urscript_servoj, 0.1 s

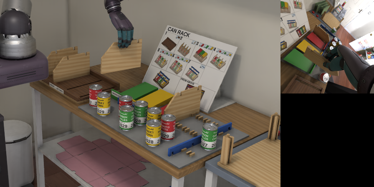R joints -55 50 -71 103 20 51 70, 510 -50 1083, 0 9 -100, 7 -99 -9, 3, tips 16 39 125, 21 58 125, 4 56 123, -13 55 121, -28 67 109. Torso joints 795. Base. Camera -618 -1530 1662, 59 71 -39, 78 -63 4
servoj([-0.9526, 0.8794, -1.2428, 1.7936, 0.3498, 0.8952, 1.2148])
rq_move(248)
set_thumb([0.016, 0.039, 0.125])
set_index([0.021, 0.058, 0.125])
set_middle([0.004, 0.056, 0.123])
set_ring([-0.013, 0.055, 0.121])
set_little([-0.028, 0.067, 0.109])
set_torso([0.795])
set_base([0.000, 0.000, 0.0000])

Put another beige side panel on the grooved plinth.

servoj([-1.1312, 0.8966, -1.2701, 1.8159, 0.3417, 0.9712, 1.3350])
rq_move(255)
set_thumb([0.015, 0.056, 0.119])
set_index([0.021, 0.050, 0.122])
set_middle([0.004, 0.048, 0.119])
set_ring([-0.012, 0.054, 0.121])
set_base([0.000, 0.000, 0.0001])
